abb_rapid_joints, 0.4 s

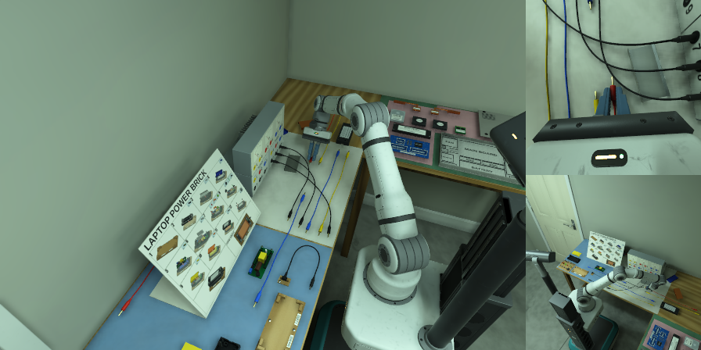R joints 56 48 72 17 85 -148, 435 -438 26, 2 50 -87, 100 -5 0, 10. Torso joints 410. Base. Camera 225 673 965, 27 -68 -68, -94 -35 -1
MoveAbsJ [56.1,47.6,72.1,17.4,85.2,-148.3], vmax, fine, tool0;
g_MoveTo 9.7;
Set_torso [410.4];
Set_base [0.0,0.0,0.0];

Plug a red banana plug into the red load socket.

MoveAbsJ [57.0,39.6,78.3,24.1,81.3,-132.9], vmax, fine, tool0;
g_MoveTo 0.0;
Set_base [-0.1,0.0,0.0];
